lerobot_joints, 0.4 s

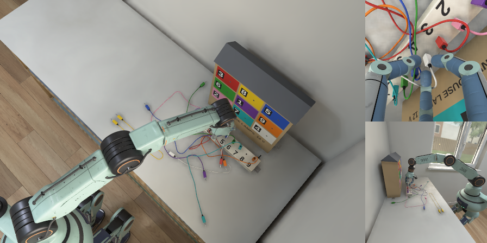R joints 27 48 48 11 65 -32, 619 -295 68, 18 0 -98, 98 3 18, 18, tips 0 -17 146, 15 9 147, -16 9 147. Torso joints 166. Base. Camera 143 -432 1284, 31 21 -92, 58 -81 1
{"j1.pos": 27.0, "j2.pos": 48.2, "j3.pos": 48.4, "j4.pos": 10.8, "j5.pos": 64.7, "j6.pos": -31.9, "grip.pos": 13, "thumb_x.pos": 0.0, "thumb_y.pos": -16.6, "thumb_z.pos": 146.4, "index_x.pos": 14.6, "index_y.pos": 8.6, "index_z.pos": 146.5, "middle_x.pos": -15.6, "middle_y.pos": 8.8, "middle_z.pos": 146.9, "t1.pos": 166.0, "forward.pos": 0.0, "left.pos": 0.0, "turn_left.pos": 0.0}

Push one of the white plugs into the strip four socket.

{"j1.pos": 26.8, "j2.pos": 48.4, "j3.pos": 47.7, "j4.pos": 10.7, "j5.pos": 65.2, "j6.pos": -31.6, "grip.pos": 4, "thumb_x.pos": 0.0, "thumb_y.pos": -10.7, "thumb_z.pos": 146.4, "index_x.pos": 9.5, "index_y.pos": 5.1, "index_z.pos": 146.5, "middle_x.pos": -9.0, "middle_y.pos": 5.3, "middle_z.pos": 146.4, "t1.pos": 166.0, "forward.pos": 0.0, "left.pos": 0.0, "turn_left.pos": 0.0}
